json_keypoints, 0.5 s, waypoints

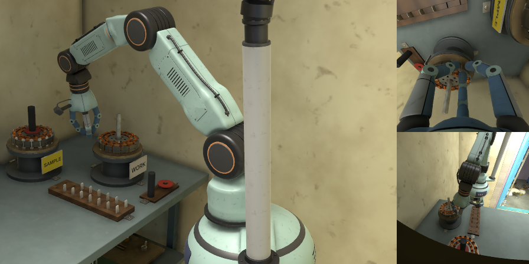R 448 -367 171, -12 -16 -98, 40 -91 10, 13, tips 0 -15 146, 12 7 145, -13 7 145. Base. Camera 6 1157 806, 5 -93 -37, -99 -8 7
{"arm": {"points": [462.2, -348.5, 288.3, 441.0, -352.3, 169.1, 454.1, -382.5, 172.4], "thumb": [0.0, -15.3, 146.0], "index": [11.8, 7.1, 145.2], "middle": [-12.9, 7.1, 145.4]}, "base": [0.0, 0.0, 0.000]}

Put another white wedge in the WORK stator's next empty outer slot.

{"arm": {"points": [472.5, -310.8, 273.5, 450.7, -311.4, 153.9, 466.0, -346.2, 157.4], "thumb": [0.0, -17.0, 146.7], "index": [14.8, 9.0, 146.4], "middle": [-15.0, 8.4, 146.3]}}
